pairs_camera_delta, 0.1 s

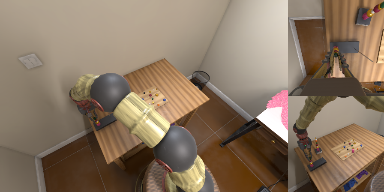R -350 151 918, 0 58 81, 84 -44 32, 14. Base. Camera 977, 1 -58 -81

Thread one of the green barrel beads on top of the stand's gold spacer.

position x=+0 y=+0 z=+0 grip=+12 | base forward=+0 left=+0 turn_left=+0.0
